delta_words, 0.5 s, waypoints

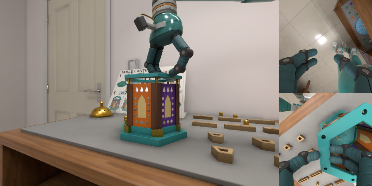R 67 -37 301, 4 100 -1, -57 3 82, 16, tips 0 -18 129, 12 15 130, -12 15 131. L -389 -113 -17, 0 100 0, 91 0 42, 35, tips 0 27 145, 12 -25 146, -12 -25 146. Base. Head -25 0. Camera 122, 0 0 100, 100 0 0

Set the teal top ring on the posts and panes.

R down 12 tipaway 0 close 15t500509496i500492497m500492497 L open 1t500501500i500499500m500499500 B500500500
